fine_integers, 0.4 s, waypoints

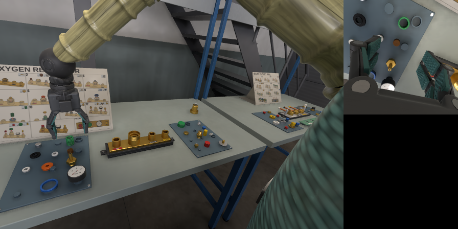R 748 212 986, -1 0 -100, -9 -100 0, 81. Camera 181 255 1334, 66 -60 -45, -61 -78 14
74839,21244,98629,-31372,1479,134,8071

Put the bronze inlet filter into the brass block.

74937,22330,93868,-31292,1528,39,8071
